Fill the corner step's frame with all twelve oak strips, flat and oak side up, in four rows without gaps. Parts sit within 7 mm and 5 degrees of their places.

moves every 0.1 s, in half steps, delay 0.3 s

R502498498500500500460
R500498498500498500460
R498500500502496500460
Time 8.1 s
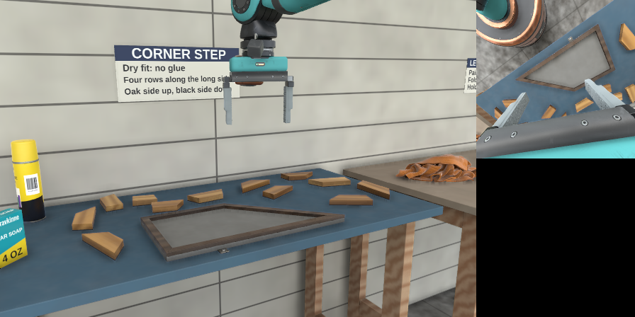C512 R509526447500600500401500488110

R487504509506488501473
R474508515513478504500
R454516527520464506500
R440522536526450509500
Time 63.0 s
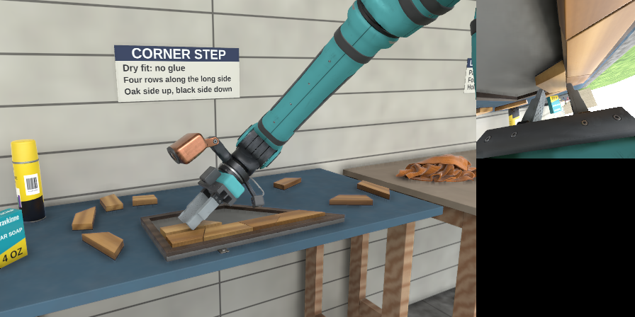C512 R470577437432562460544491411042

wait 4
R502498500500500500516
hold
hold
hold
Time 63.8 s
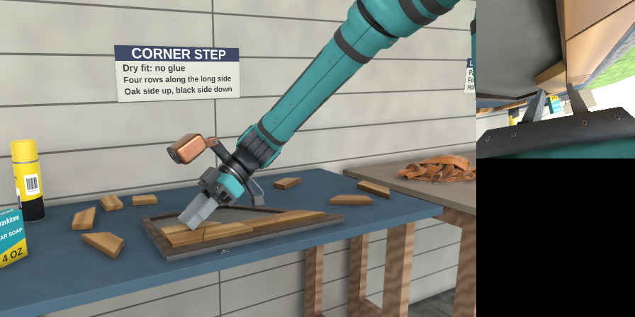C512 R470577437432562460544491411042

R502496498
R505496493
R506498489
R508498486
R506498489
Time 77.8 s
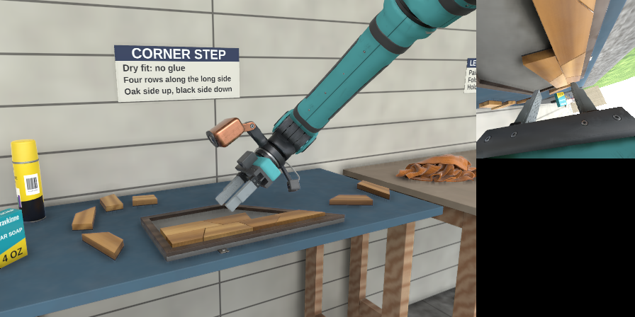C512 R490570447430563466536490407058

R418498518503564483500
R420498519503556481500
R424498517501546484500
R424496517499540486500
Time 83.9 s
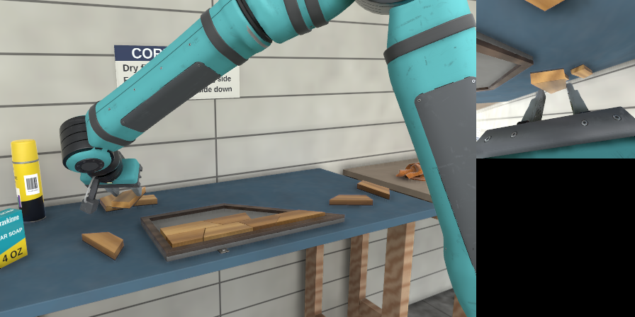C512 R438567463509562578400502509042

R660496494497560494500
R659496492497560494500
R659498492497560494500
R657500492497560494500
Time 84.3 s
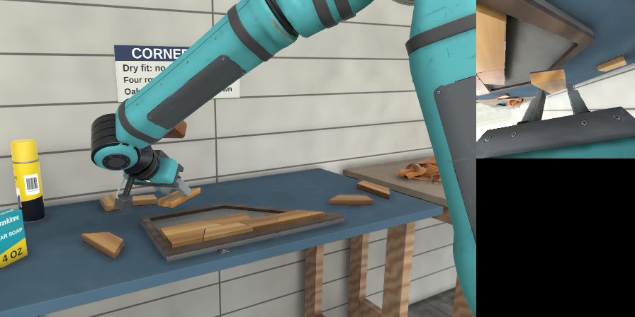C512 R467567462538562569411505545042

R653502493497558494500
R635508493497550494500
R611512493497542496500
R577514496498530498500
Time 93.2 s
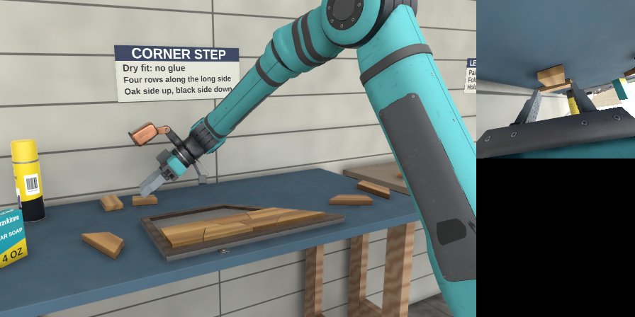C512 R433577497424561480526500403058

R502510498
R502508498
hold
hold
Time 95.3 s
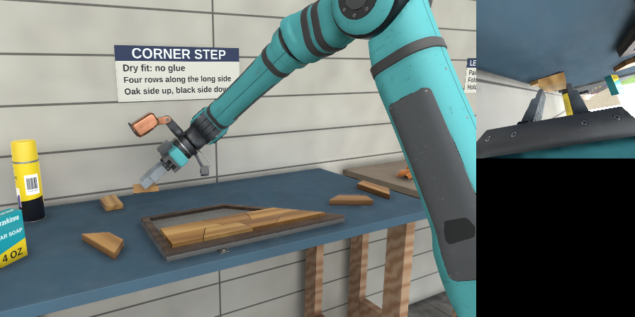C512 R436570491425562478527499404042

R569500369491484498500
R567502373493484497500
R563504382493486497500
R553508404495488497500
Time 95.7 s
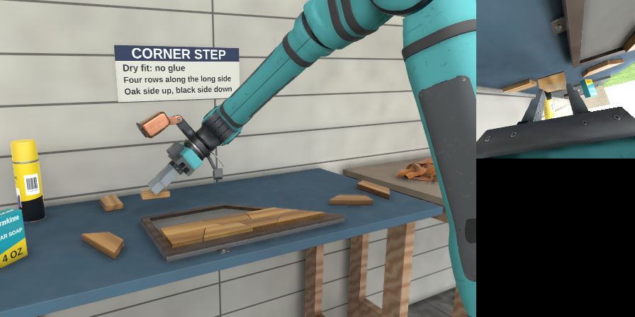C512 R447568469428562470535496407042

R541510427495490497500
R524510455
R514510475
R506506489
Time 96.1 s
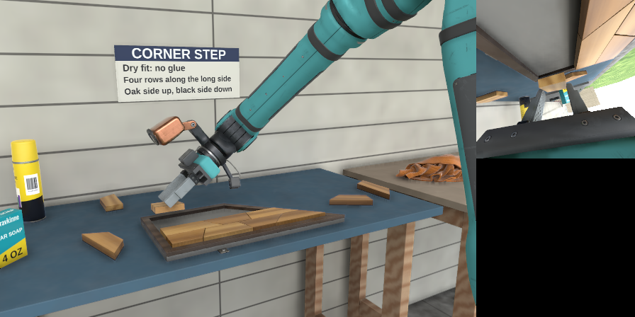C512 R458570449431562462543492410042

hold
hold
hold
R502498500
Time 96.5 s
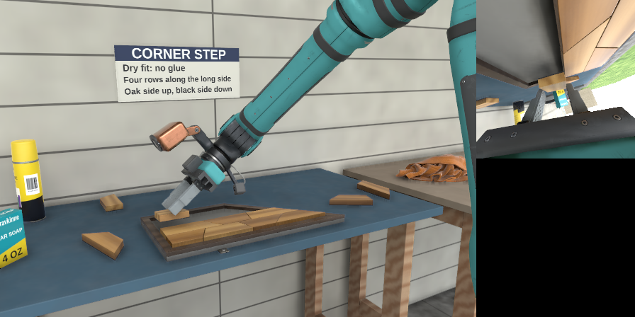C512 R460572445433562460544491411042

R502500500498500500500
R502504500
R502506500
R502508498
R504508497
R502508498
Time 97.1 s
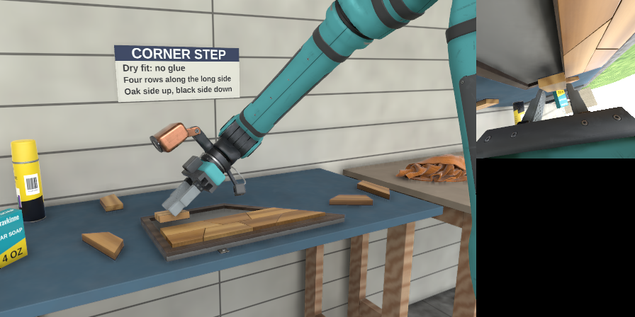C512 R460572445432562460544490411042

R502506498
R501506496
R501506496
R501508496
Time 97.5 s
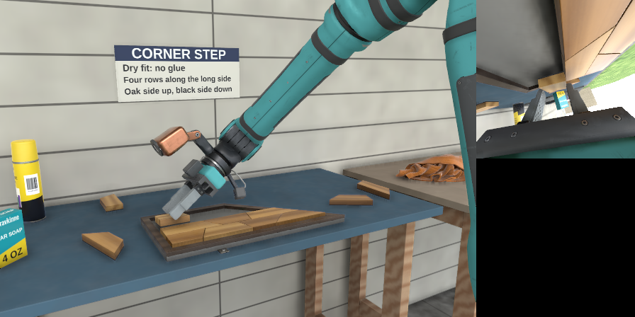C512 R461574445432562459544490411042

R502506498
R502504498
hold
hold
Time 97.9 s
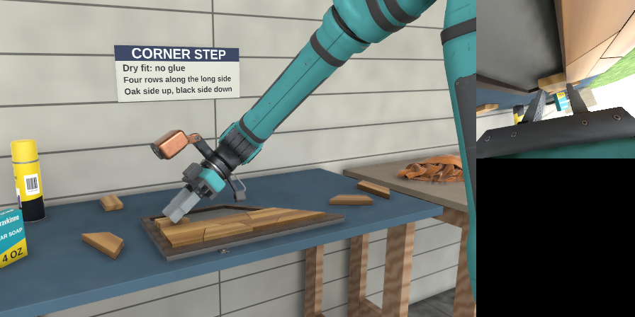C512 R460576444433562459544490411042

hold
R502498498500500500516
hold
hold
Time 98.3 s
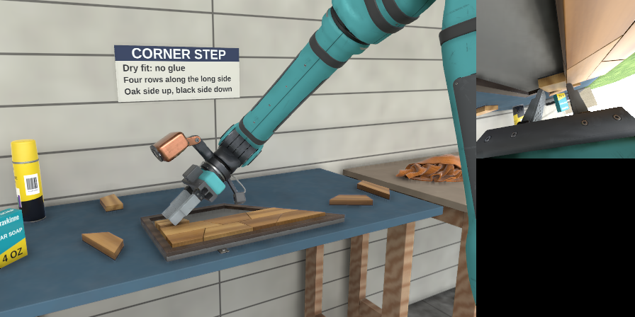C512 R460577444432562459544490411042

hold
R504498497
R505498493
R506498489
R506496489
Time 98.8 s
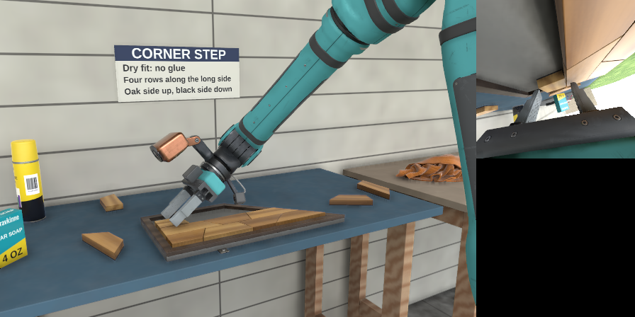C512 R460577444433562459544490411058

R506496491
hold
R503494495
R502488498
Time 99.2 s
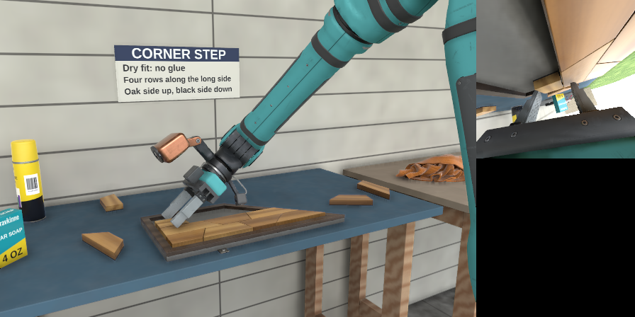C512 R461577442433562459544490411058

R502480500
R504470501
R513466504
R529464511500504500500
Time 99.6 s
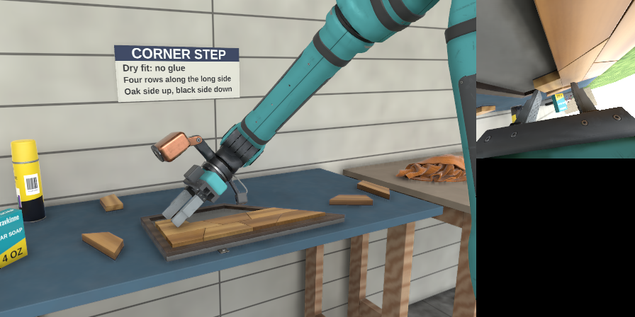C512 R461577442433562459544490411058

R555468522500508500500
R582476533502510502500
R606484545504514501500
R622492554504516501500
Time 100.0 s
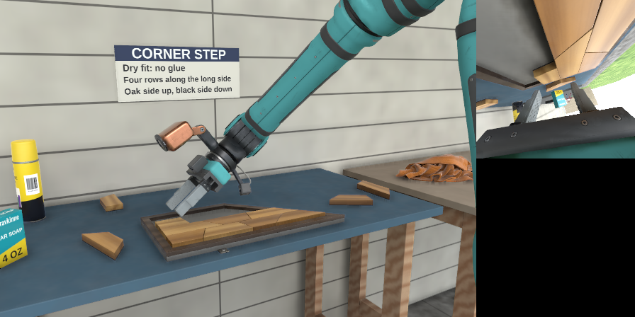C512 R463571443432562460544490411058

R633496558504518499500
R639498559504518499500
R640498561504520499500
R640498561506520499500
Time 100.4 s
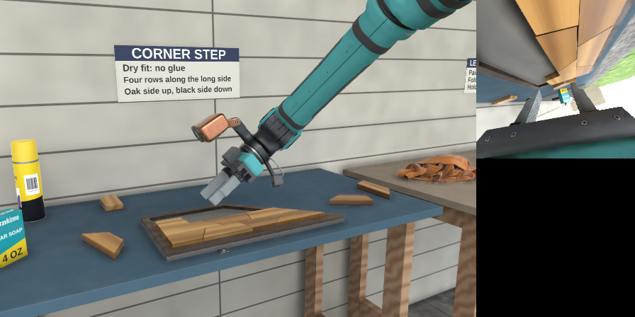C512 R484568452428561468535492407058

R640500561506520497500
R640500561506520497500
R640500561504520497500
R638498561504518497500
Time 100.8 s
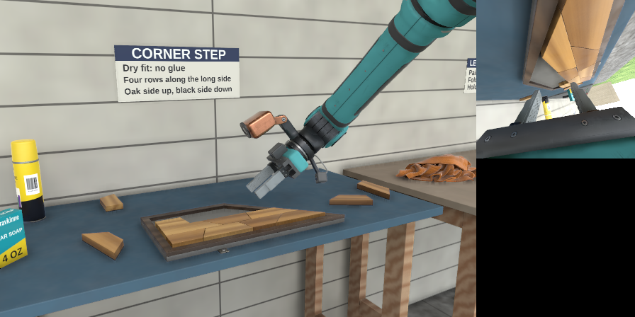C512 R510568464425562478523494403058

R640500561504518497500
R638502561506518497500
R636506560504520497500
R629510557504518497500
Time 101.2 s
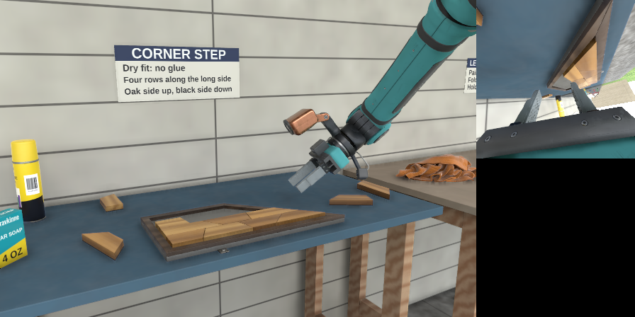C512 R535568475423563489511496401058

R614518552504516497500
R591526542504512497500
R562530527502510498500
R536530516
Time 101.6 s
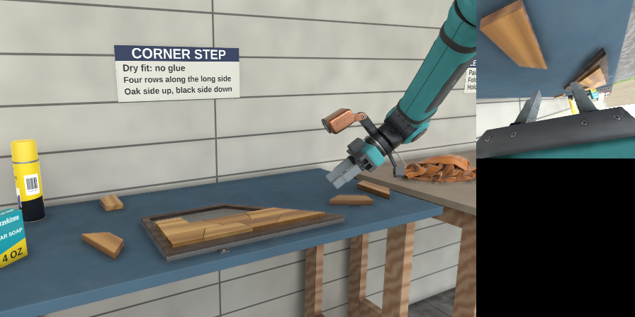C512 R557569485423563499500498400058

R516524507
R504514501
R500506498502500500500
hold
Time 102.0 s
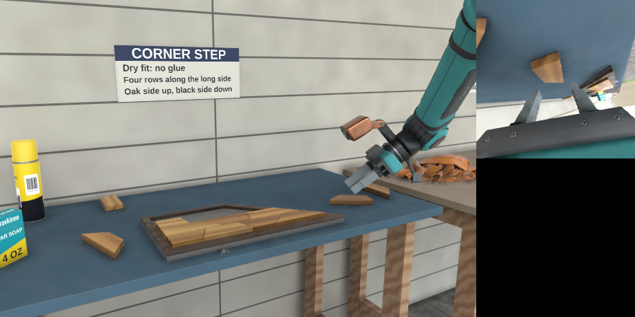C512 R571574491423564504494499400058

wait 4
R498500498
hold
hold
hold
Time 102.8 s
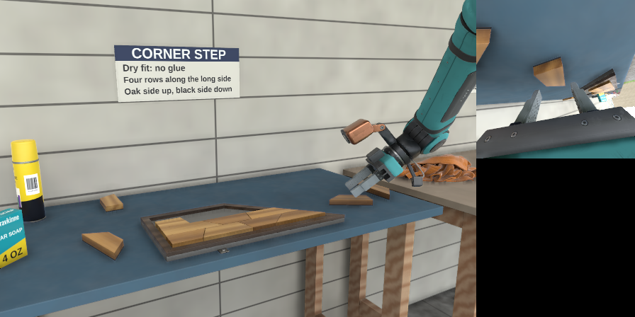C512 R571576492423564505494500400058

R498500498
R498504498
R498510500
R500514500
R500512500
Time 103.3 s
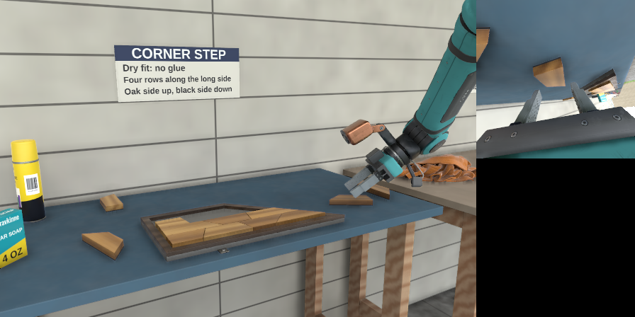C512 R571577492423564505494500400058

R500508498
R500504498
hold
hold
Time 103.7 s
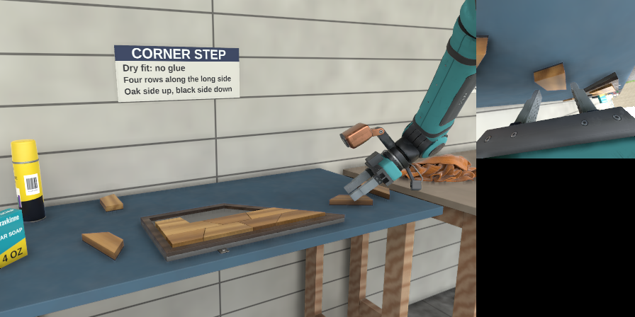C512 R571579492423564505494500400058

hold
R500496498500500500472
hold
hold
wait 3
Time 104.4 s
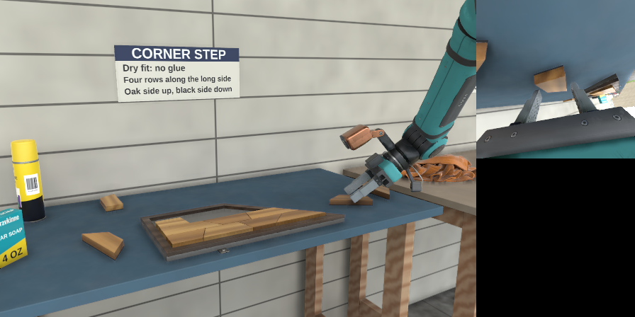C512 R571580492423564505494500400058

hold
hold
hold
R500490498
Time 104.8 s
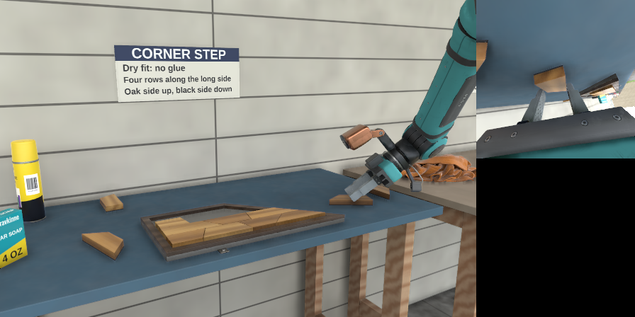C512 R571580492423564505494500400042

R500478498
R500462498
R498452498500502500500
R491448496500508500500
R482450493500516500500
R469462488502536500500
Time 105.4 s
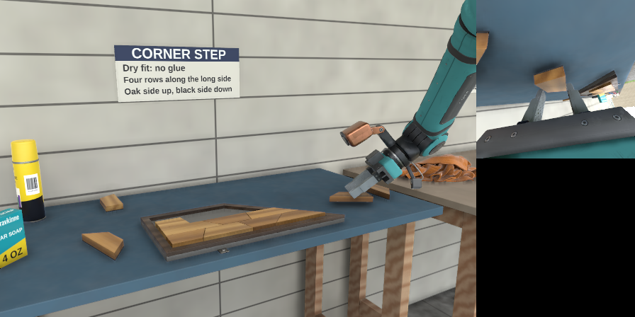C512 R571577492423564505494500400042

R456476484502554498500
R445486478504570497500
R436492475503576495500
R436496474501574494500
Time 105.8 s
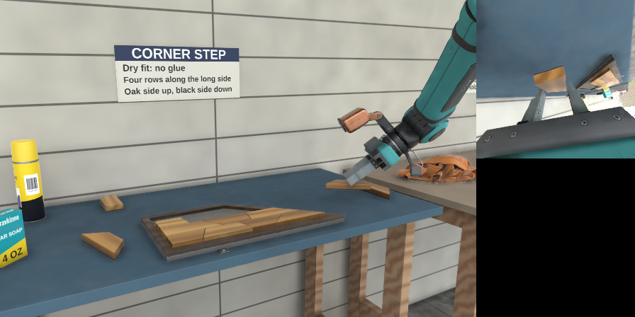C512 R569569491424564510487500401042

R436500474499568492500
R440500475497554493500
R445498476497542493500
R447496478497532494500
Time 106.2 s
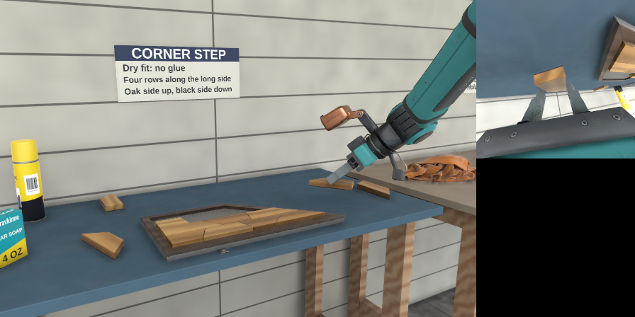C512 R557567487440566544442501419042

R445496476497524494500
R445496476497518496500
R441496477497512496500
R440496475499510496500
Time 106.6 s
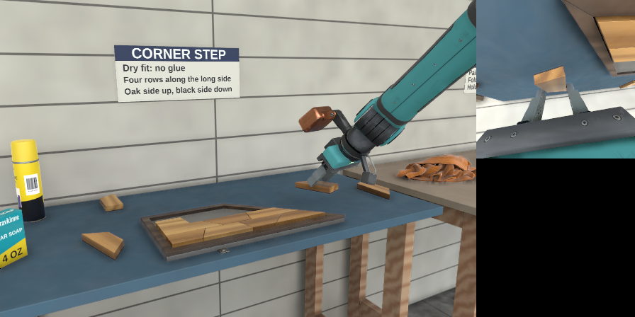C512 R546567483459570558420503440042

R436496474499510496500
R436496472500510498500
R436498474500510498500
R438498473502512500500
